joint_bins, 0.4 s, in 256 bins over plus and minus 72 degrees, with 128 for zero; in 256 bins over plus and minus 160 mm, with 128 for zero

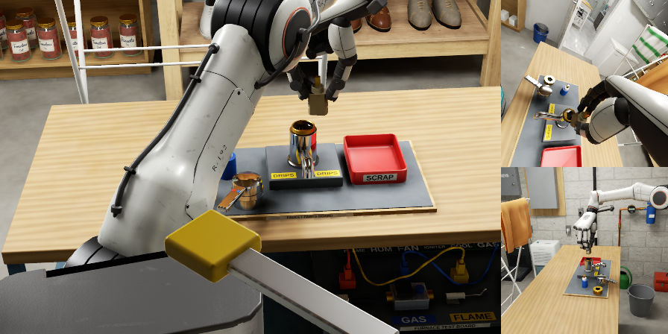R joints 48 47 52 1 109 -139, 593 -393 182, 0 1 -100, 60 80 0, 24, tips 22 43 176, 34 89 178, 9 88 177, -14 61 80, -31 59 72. Torso joints 503. Camera -642 7 858, 82 -18 -54, -24 -97 -3

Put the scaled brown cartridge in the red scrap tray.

136 120 147 150 83 174 17 128 128 128 128 128 128 128 128 128 128 128 128 128 128 128 128
